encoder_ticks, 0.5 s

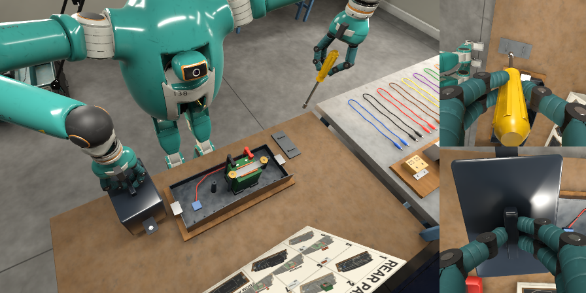R joints 106 85 -95 116 105 -79 -47, 397 -295 199, 0 0 -100, -10 99 0, 7, tips 0 -13 144, 12 11 146, -12 11 146. L joints 109 87 -72 103 -64 106 54, 391 317 364, 0 0 -100, 99 16 0, 13, tips 0 16 145, 12 -12 145, -12 -16 145. Torso joints 486. Base. Camera 704 -227 742, -46 31 -83, 47 88 6
3252,3015,968,3368,3248,1154,1518,7,0,-13,144,12,11,146,-12,11,146,3291,3033,1226,3221,1317,3252,2663,13,0,16,145,12,-12,145,-12,-16,145,486,0,0,2048

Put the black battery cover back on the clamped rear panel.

3356,2889,1052,3285,3348,1035,1309,0,0,23,119,12,-18,129,-12,-20,128,3293,3035,1228,3222,1318,3254,2664,0,0,-3,136,12,-1,141,-12,5,136,485,0,0,2048
